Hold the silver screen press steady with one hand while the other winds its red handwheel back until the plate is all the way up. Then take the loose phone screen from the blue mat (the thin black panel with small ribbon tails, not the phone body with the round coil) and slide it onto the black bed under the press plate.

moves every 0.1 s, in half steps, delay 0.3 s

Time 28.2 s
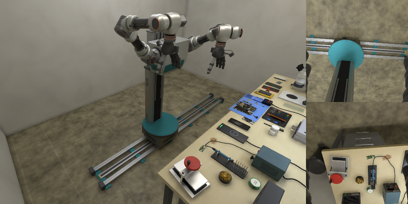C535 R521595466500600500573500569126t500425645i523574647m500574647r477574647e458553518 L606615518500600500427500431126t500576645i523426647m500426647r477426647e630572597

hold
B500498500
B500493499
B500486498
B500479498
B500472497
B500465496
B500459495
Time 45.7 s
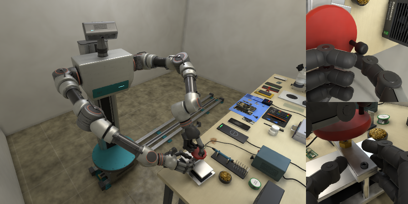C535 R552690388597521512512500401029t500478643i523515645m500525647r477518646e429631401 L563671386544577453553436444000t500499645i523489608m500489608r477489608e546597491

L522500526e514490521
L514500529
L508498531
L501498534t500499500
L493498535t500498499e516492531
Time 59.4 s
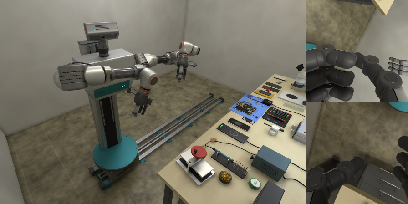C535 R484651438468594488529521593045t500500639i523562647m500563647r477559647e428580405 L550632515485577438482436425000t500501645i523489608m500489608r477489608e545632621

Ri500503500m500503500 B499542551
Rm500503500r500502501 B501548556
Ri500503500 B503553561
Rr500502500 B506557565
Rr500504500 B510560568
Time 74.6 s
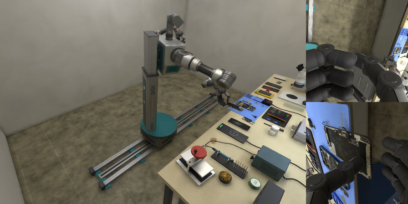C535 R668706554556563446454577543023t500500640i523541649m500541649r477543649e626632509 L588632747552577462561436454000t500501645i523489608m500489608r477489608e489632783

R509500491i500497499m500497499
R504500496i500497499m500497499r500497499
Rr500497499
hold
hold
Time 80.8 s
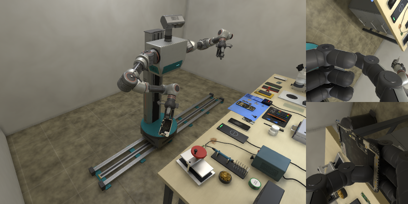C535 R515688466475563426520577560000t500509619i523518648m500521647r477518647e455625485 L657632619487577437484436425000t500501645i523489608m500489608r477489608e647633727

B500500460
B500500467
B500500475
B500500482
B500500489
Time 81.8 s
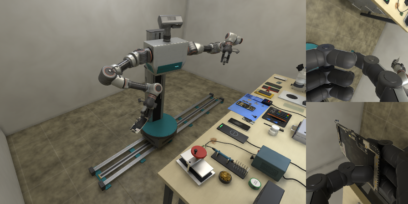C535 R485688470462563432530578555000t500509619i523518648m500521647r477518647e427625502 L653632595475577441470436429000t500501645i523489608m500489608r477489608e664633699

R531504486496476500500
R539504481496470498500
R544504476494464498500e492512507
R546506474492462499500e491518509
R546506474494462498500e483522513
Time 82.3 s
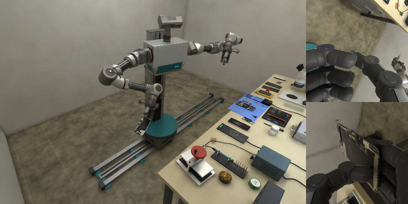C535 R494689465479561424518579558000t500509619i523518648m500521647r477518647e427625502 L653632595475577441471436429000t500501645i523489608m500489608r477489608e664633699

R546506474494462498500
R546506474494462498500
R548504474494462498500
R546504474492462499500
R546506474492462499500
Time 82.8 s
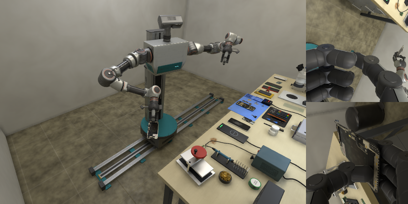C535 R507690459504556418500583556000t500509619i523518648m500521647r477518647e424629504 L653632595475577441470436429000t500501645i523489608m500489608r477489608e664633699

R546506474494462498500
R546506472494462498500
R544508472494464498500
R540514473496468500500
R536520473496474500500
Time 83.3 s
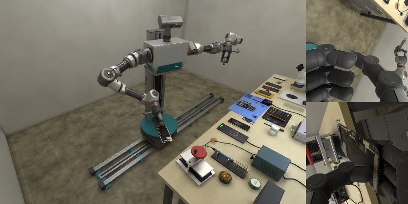C535 R521692452534551421482586548000t500509619i523518648m500521647r477518647e424629504 L653632595475577441471436429000t500501645i523489608m500489608r477489608e664633699

R530524476498482498500
R521526480500488498500
R511522487
R505514492
R504508496
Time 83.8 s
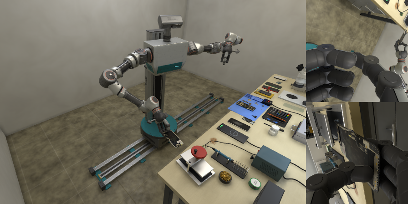C535 R530697445550549428473587540000t500509619i523518648m500521647r477518647e427632502 L653632595475577441471436429000t500501645i523489608m500489608r477489608e664633699

hold
hold
hold
hold
hold
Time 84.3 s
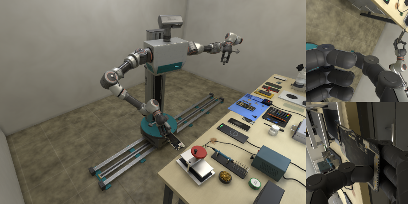C535 R531700444550549429473587540000t500509619i523518648m500521647r477518647e429633502 L653632595475577441470436429000t500501645i523489608m500489608r477489608e664633699

R498500500
hold
hold
hold
R502500494498500500500
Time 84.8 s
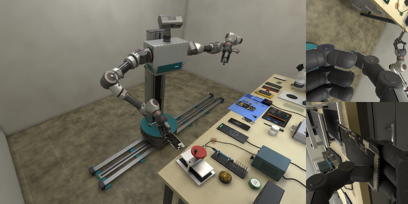C535 R531700444550549429473587540000t500509619i523518648m500521647r477518647e429633502 L653632595475577441471436429000t500501645i523489608m500489608r477489608e664633699

R507502487498498500500e510494493
R512506479
R518506471500498500500
R521504464500498500500
R525502462
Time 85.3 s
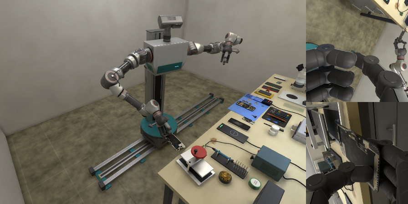C535 R533700440551548429472588539000t500509619i523518648m500521647r477518647e431632501 L653632595475577441471436429000t500501645i523489608m500489608r477489608e664633699

R527500462502500502500
R529498460
R529498456502500502500
R529498456502500502500
R531498457502500502500
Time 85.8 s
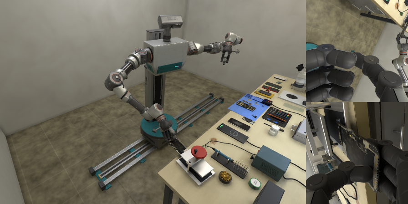C535 R539701430551549430471587540000t500509619i523518648m500521647r477518647e439633497 L653632595475577441470436429000t500501645i523489608m500489608r477489608e664633699

R529498458504500502500
R525498462
R520498468502500502500
R514500479
R509500487
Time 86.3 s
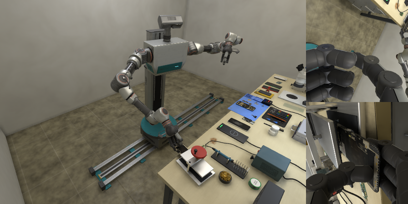C535 R547701418551552431470586542000t500509619i523518648m500521647r477518647e450633493 L653632595475577441470436429000t500501645i523489608m500489608r477489608e664633699

hold
hold
hold
hold
Rt500507495i500504500m500505500r500504500
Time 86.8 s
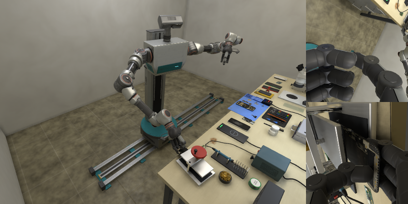C535 R549701415551553432469585543000t500509619i523518648m500521647r477518647e454633492 L653632595475577441470436429000t500501645i523489608m500489608r477489608e664633699

Rt500508493i500504499r500504499
Rt500508493m500505500
Rt500507493i500503499m500505500r500503499
Ri500505500r500505500
Rt500501499i500506501r500506501
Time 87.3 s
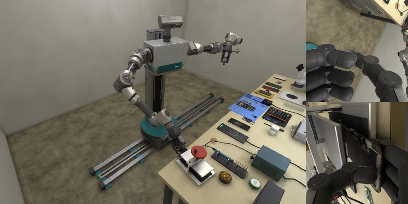C535 R549701415551553432469585543000t500516614i523522647m500526647r477522647e454633492 L653632595475577441471436429000t500501645i523489608m500489608r477489608e664633699

Rt500497504i500508501r500508501
Rt500496507i500504501r500503501
Rt500496507i500501500r500500501
Rt500498506i500498500r500498500
hold
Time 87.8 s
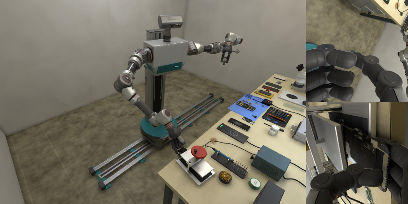C535 R549701415551553432469585543000t500517614i523530648m500529647r477530648e454633492 L653632595475577441471436429000t500501645i523489608m500489608r477489608e664633699

Rt500499500
Rt500506494
Rt500508493
Rt500508493
Rt500506493
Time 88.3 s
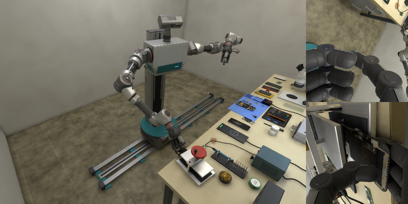C535 R549701415551553432469585543000t500517617i523528648m500529647r477528648e454633492 L653632595475577441471436429000t500501645i523489608m500489608r477489608e664633699

hold
Rt500503496
Rt500502496
hold
Rt500501497
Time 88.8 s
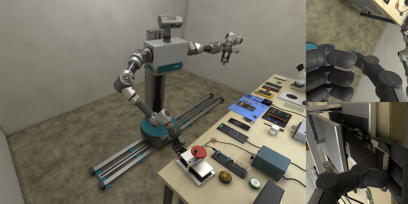C535 R549701415551553432469585543000t500524609i523528648m500529647r477528648e454633492 L653632595475577441470436429000t500501645i523489608m500489608r477489608e664633699

Rt500501497
Rt500501497
Rt500500498
Rt500499499
R500500500500500502500
R502500500504500504500t500499499
R504502498511500507500t500500498
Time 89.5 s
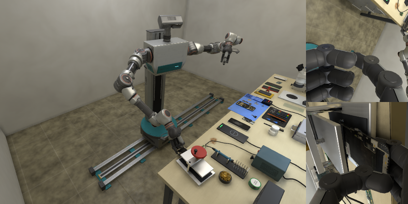C535 R549701415551553432469585543000t500525604i523528648m500529647r477528648e454633492 L653632595475577441471436429000t500501645i523489608m500489608r477489608e664633699

R506502494517500513500
R506502494523500518500t500500498e555428484
R506502494530500522500t500500498e569418489 Le500498500
R505502492530500524500t500500498e590414493
R503502492528502524500e592424501
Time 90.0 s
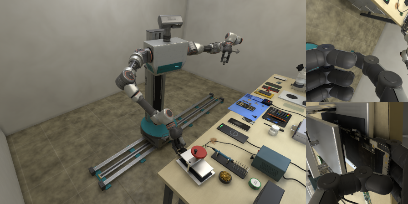C535 R551702414544568441460574555000t500525602i523528648m500529647r477528648e461622489 L653632595475577441470436429000t500501645i523489608m500489608r477489608e664632699

R502498494526502522500t500501500e587444505
R498502504523502518500t500501501e559472505
R495504512519502517500t500501502
R490506521519500515500t500501502e500510500
R486504525517500513500t500501502e488518495
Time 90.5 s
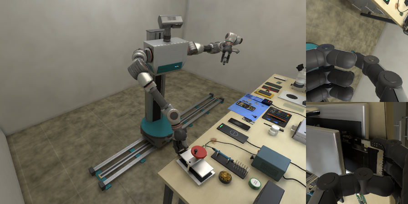C535 R550703414530586460449550570000t500526602i523528648m500529647r477528648e481606489 L653632595475577441471436429000t500501645i523489608m500489608r477489608e664632700

R484504525515500511500t500500503e484514497
R486504523513500511500t500500502e482516499
R489502517511500509500i500501499r500501499e488516499
R491500511508500505500t500500499e494510498
R494502506e494508498
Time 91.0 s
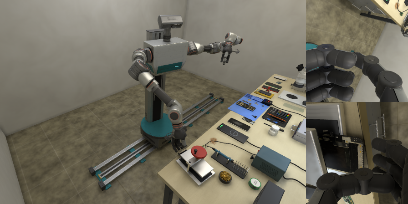C535 R546704420520594472444534576000t500527605i523528648m500529647r477528648e479610488 L653632595475577441471436429000t500501645i523489608m500489608r477489608e664632700

Ri500501499
Rt500499500
hold
Rt500500498
R502498500496502498500t500500498
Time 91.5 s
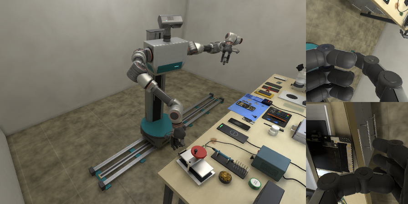C535 R545704422519595475444531577000t500526603i523529647m500529647r477529647e477611488 L653632595475577441471436429000t500501645i523489608m500489608r477489608e664632700

R502496498492502495500e482502499
R504494498485500489500e464510499
R504494498479502484500e448518500
R506492498472502480500t500500501e438534503 Le500498500
R508494497470502480500e434556505 Le500496500
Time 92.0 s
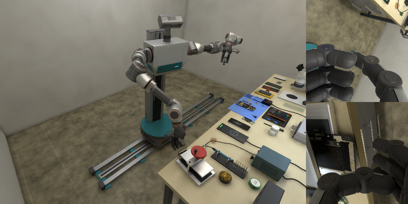C535 R546703421522592469446538575000t500526602i523529647m500529647r477529647e473612488 L653632595475577441471436429000t500501645i523489608m500489608r477489608e664632700

R511492493474502480500t500500502e450558506
R511494487481502483500t500500502
R513496481487500489500t500500502
R514498475494500494500
R514500473t500500499
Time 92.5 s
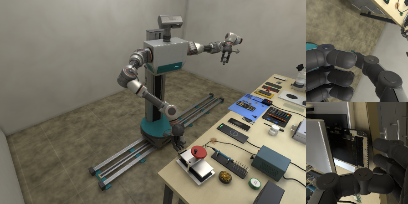C535 R549701419535578448456563564000t500526603i523529647m500529647r477529647e460623489 L653632595475577441470436429000t500501645i523489608m500489608r477489608e664632700

R512500473t500500498
R510500473
R510498473
R508498475
R510496479t500499498
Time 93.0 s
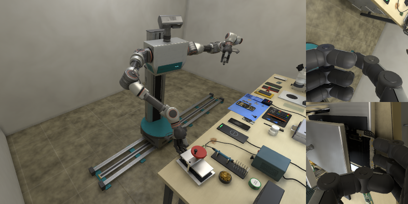C535 R553700411537576446457566562000t500526602i523529647m500529647r477529647e466625489 L653632595475577441470436429000t500501645i523489608m500489608r477489608e664632700

R509498483t500499499
R507502483t500499499i500496500m500496500r500498500
R505502488t500500498i500493499m500493499
Rt500500499r500499500
Ri500492499m500493499
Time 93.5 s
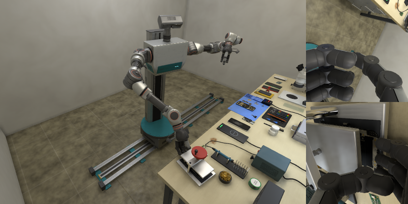C535 R554700407537576447457565563000t500525601i523532647m500533647r477533647e470624488 L653632595475577441470436429000t500501645i523489608m500489608r477489608e664632700

Ri500492499
hold
Rt500499499i500499500
Ri500499500
R500498502498500500500i500498499m500494499
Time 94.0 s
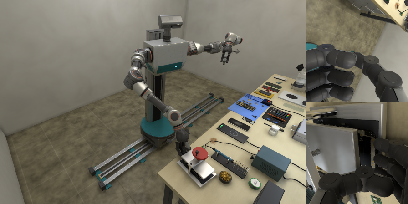C535 R554700407537576447457565563000t500525600i523530647m500530647r477531647e471624488 L653632595475577441470436429000t500501645i523489608m500489608r477489608e664632700

R495498508t500499498
R486496521t500500499i500499500m500495499
R477490534
R469480545502500502500t500500501i500501501
R466472551506500504500t500501501i500501500
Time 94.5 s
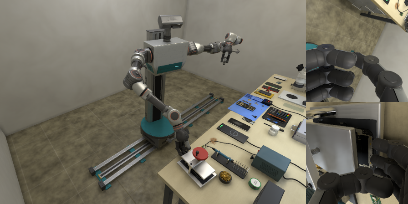C535 R553699410537575446457566562000t500524598i523528646m500524646r477531647e468624488 L653632595475577441471436429000t500501645i523489608m500489608r477489608e664632700

R466464553508500505500t500501502
R466458553511500507500
R473462542510498505500t500501502
R482474527508498503500t500501502
R489486515504500504500t500501503
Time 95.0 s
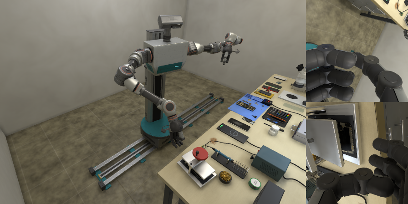C535 R544691423534579450455561566000t500526600i523529647m500524646r477531647e453617491 L653632595475577441471436429000t500501645i523489608m500489608r477489608e664632700

Rt500501503
hold
hold
R498494504t500496509i500493500m500495501r500492500
R495484510t500460537i500495500m500501501r500493499e492488503
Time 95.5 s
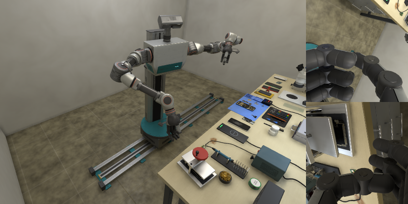C535 R541687427532582452454558567000t500527604i523529647m500524646r477531647e450613492 L653632595475577441471436429000t500501645i523489608m500489608r477489608e664632700

R487472517t500447538i500502500m500507501r500500499e481480508 Le502504494
R484464523t500444529i500510500m500513500r500509500
R482462527t500455512i500516500m500517500r500515500
R484462525t500466504i500518500m500518500r500518500
R485470519t500477501i500514500m500514500r500514500
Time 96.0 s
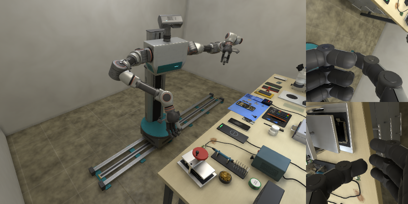C535 R538680431532582452454558567034t500480643i523531647m500531647r477531647e445610493 L653632595475577441470436429000t500501645i523489608m500489608r477489608e664633699

R491482513
R496492506
hold
Rm500501500
hold
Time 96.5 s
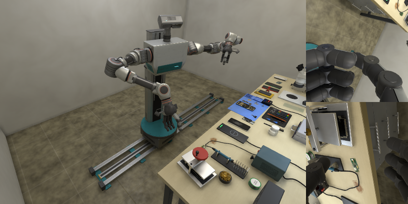C535 R536675435532582452454558567078t500452645i523547647m500547647r477547647e440607496 L653632595475577441471436429000t500501645i523489608m500489608r477489608e664633699

hold
hold
hold
hold
hold
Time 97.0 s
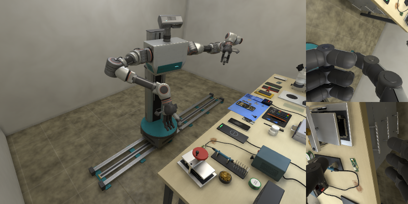C535 R536675435532582453454557567079t500451645i523548647m500547647r477547647e440607496 L653632595475577441470436429000t500501645i523489608m500489608r477489608e664633699

hold
hold
hold
hold
hold
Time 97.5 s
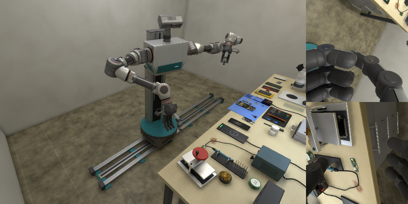C535 R536675435532582453454557567079t500451645i523548647m500547647r477547647e440607496 L653632595475577441470436429000t500501645i523489608m500489608r477489608e664633699

done
